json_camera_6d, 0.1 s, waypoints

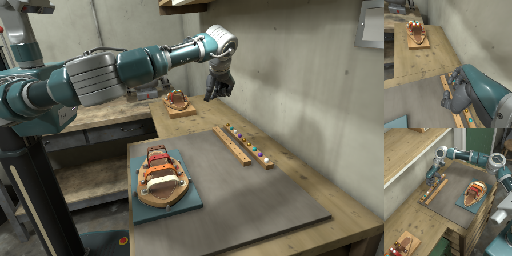R 62 -89 781, -24 87 43, 45 -29 84, 9, tips 17 30 107, 18 64 108, 6 43 74, -10 40 66, -21 39 60. Base. Camera 415, -8 -91 -41
{"arm": {"position": [0.062, -0.089, 0.781], "rotation": [-0.857, -0.397, 0.327, 0.455, -0.288, 0.843], "gripper": 0.009, "thumb": [0.017, 0.030, 0.107], "index": [0.018, 0.064, 0.108], "middle": [0.006, 0.043, 0.074], "ring": [-0.010, 0.040, 0.066], "little": [-0.021, 0.039, 0.060]}, "base": [0.000, 0.000, 0.000]}

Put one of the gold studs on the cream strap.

{"arm": {"position": [0.084, -0.121, 0.823], "rotation": [-0.773, -0.480, 0.415, 0.568, -0.231, 0.790], "gripper": 0.009, "thumb": [0.017, 0.030, 0.107], "index": [0.018, 0.064, 0.108], "middle": [0.006, 0.044, 0.073], "ring": [-0.010, 0.040, 0.066], "little": [-0.022, 0.039, 0.059]}, "base": [0.000, 0.000, 0.001]}
